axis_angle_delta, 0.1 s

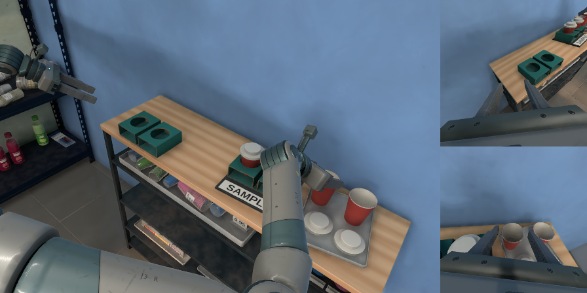R 768 -559 122, 76 -27 -59, -34 -94 0, 81. L 653 249 129, 66 -47 -59, -58 -82 0, 60. Base. Camera 51 -647 724, 67 40 -63, 55 -83 6

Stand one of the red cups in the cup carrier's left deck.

right position: 1.1 -0.4 -2.4
left position: 0.0 0.0 0.0; rotation: -1.00 -0.06 0.01 0.1
base: 0.0 0.0 0.0
